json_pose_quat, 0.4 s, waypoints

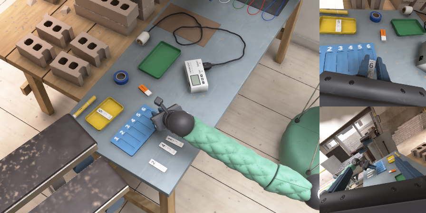R 671 -387 317, 86 51 -7, 47 -83 -30, 110. L 949 -102 71, 16 -74 -65, -98 -22 0, 19. Camera 1200 737 1424, -17 -53 -83, -94 34 -3
{"right": {"position": [0.671, -0.387, 0.317], "rotation": [0.280, -0.727, -0.083, -0.622], "gripper": 0.110}, "left": {"position": [0.949, -0.102, 0.071], "rotation": [0.263, 0.709, -0.568, 0.325], "gripper": 0.019}}

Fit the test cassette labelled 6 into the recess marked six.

{"right": {"rotation": [0.279, -0.727, -0.083, -0.622]}, "left": {"position": [0.966, -0.143, 0.056], "rotation": [0.216, 0.777, -0.472, 0.357], "gripper": 0.000}}
